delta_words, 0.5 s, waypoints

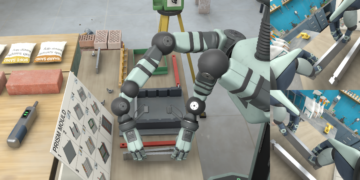R -17 1004 867, 28 96 4, 15 0 -99, 4, tips 13 29 104, 16 47 105, 3 45 105, -10 43 103. L 99 1011 866, -29 96 4, 16 0 99, 4, tips 14 -28 104, 20 -46 106, 3 -44 104, -11 -42 103. Base. Camera 1065, -3 63 78, 100 5 0

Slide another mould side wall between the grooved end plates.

R left 14 up 69 away 28 cw 14 close 4t503525488i500486494m501493497r501494497 L left 22 up 71 near 2 tipnear 1 cw 14 tipleft 1 close 4t500474488i496517492m501504498r501505497 B500500500
